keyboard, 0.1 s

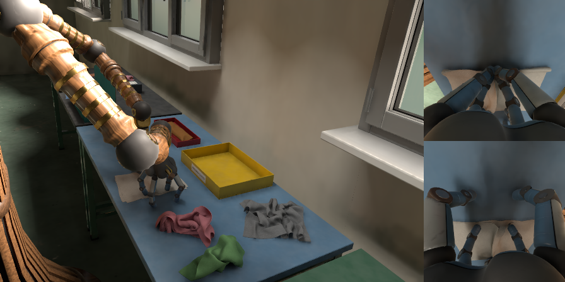R -160 788 1225, 0 100 0, -96 0 28, 112, tips 0 -66 179, 65 0 179, 0 65 179, -66 0 179. L -270 782 1426, -1 100 0, 29 0 96, 2, tips 0 8 181, 9 -3 183, -1 -14 180, -12 1 179. Base. Camera 808, 2 40 92, 100 -6 0

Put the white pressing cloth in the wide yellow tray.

R> w1 x8 thumb 0 3 0 index -3 0 0 middle 0 -4 -1 ring 5 0 0 L> x2
